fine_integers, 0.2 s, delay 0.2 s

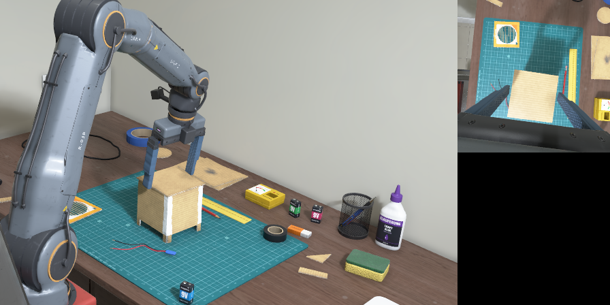R 606 188 147, 2 19 -98, 100 -7 1, 128. Camera -585 -998 937, 71 59 -39, 67 -74 8
60632,18779,14744,-21981,-20581,-2189,12800

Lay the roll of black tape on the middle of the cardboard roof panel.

61006,18306,16417,-22297,-20163,-2377,12800
